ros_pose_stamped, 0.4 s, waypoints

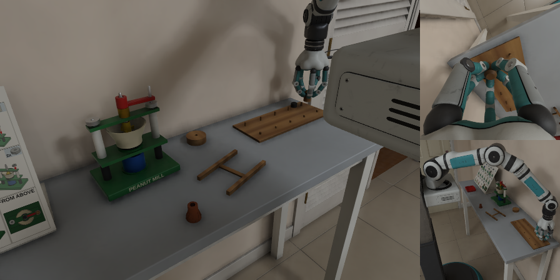R 622 -352 912, 0 0 -100, -19 98 0, 20, tips 0 -16 146, 16 -5 146, 11 15 146, -10 15 146, -16 -5 146. Base. Camera -6 458 1288, 74 -46 -49, -55 -83 -4
pose: {position: {x: 0.6216, y: -0.3525, z: 0.9124}, orientation: {x: 0.094, y: -0.996, z: 0.002, w: 0.002}}
gripper: {position: 0.0197}
thumb: {thumb_x: 0.0000, thumb_y: -0.0164, thumb_z: 0.1461}
index: {index_x: 0.0164, index_y: -0.0049, index_z: 0.1460}
middle: {middle_x: 0.0111, middle_y: 0.0154, middle_z: 0.1462}
ring: {ring_x: -0.0105, ring_y: 0.0149, ring_z: 0.1459}
little: {little_x: -0.0158, little_y: -0.0054, little_z: 0.1463}
base: {forward: 0.0000, left: 0.0000, turn_left: 0.000}

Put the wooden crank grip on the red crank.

pose: {position: {x: 0.6212, y: -0.2348, z: 0.9963}, orientation: {x: 0.090, y: -0.996, z: 0.001, w: 0.002}}
gripper: {position: 0.0053}
thumb: {thumb_x: 0.0000, thumb_y: -0.0078, thumb_z: 0.1419}
index: {index_x: 0.0047, index_y: -0.0016, index_z: 0.1398}
middle: {middle_x: 0.0033, middle_y: 0.0049, middle_z: 0.1401}
ring: {ring_x: -0.0037, ring_y: 0.0058, ring_z: 0.1400}
little: {little_x: -0.0041, little_y: -0.0016, little_z: 0.1396}
base: {forward: 0.0000, left: 0.0001, turn_left: 0.000}
